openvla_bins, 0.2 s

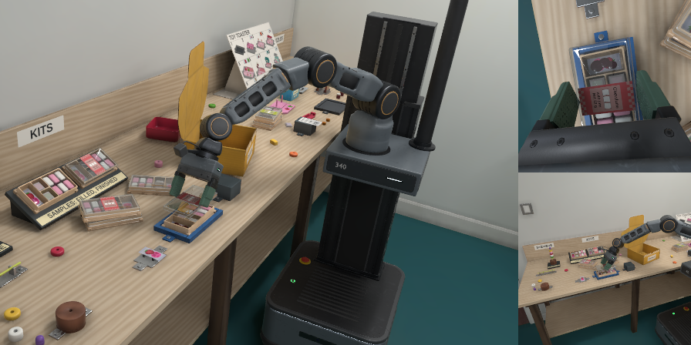R -174 61 1369, -33 93 -12, -90 -28 34, 75. Base. Camera 747, 11 -89 -43

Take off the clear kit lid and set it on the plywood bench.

135 117 138 128 128 128 197 128 128 128
